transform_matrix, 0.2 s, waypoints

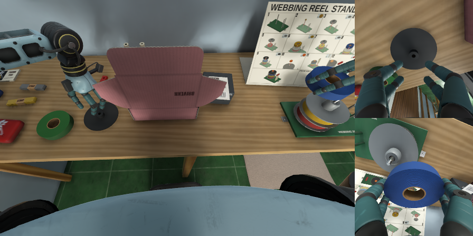R 384 -494 988, 31 7 -95, -22 98 0, 103, tips 19 -59 131, 19 60 131, -19 62 131, -19 -60 132. L 439 277 878, -22 13 -97, -52 -85 0, 43, tips 18 29 131, 19 -29 131, -19 -29 131, -19 29 131. Base. Camera 119 -7 1304, 49 -4 -87, -9 -100 0
right matrix: -0.926 -0.216 0.308 0.384 -0.204 0.976 0.073 -0.494 -0.316 0.005 -0.949 0.988; gripper: 0.103; thumb: 0.019 -0.059 0.131; index: 0.019 0.060 0.131; middle: -0.019 0.062 0.131; ring: -0.019 -0.060 0.132
left matrix: 0.824 -0.521 -0.224 0.439 -0.503 -0.854 0.134 0.277 -0.261 0.002 -0.965 0.878; gripper: 0.043; thumb: 0.018 0.029 0.131; index: 0.019 -0.029 0.131; middle: -0.019 -0.029 0.131; ring: -0.019 0.029 0.131
base: 0.000 0.000 0.000

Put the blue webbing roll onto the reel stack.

right matrix: -0.941 -0.156 0.302 0.355 -0.149 0.988 0.047 -0.546 -0.305 0.000 -0.952 0.987; gripper: 0.088; thumb: 0.017 -0.034 0.133; index: 0.021 0.022 0.133; middle: -0.018 0.021 0.133; ring: -0.017 -0.023 0.134
left matrix: 0.824 -0.521 -0.224 0.439 -0.504 -0.853 0.135 0.277 -0.261 0.002 -0.965 0.877; gripper: 0.042; thumb: 0.019 0.030 0.131; middle: -0.019 -0.030 0.131; ring: -0.019 0.030 0.131
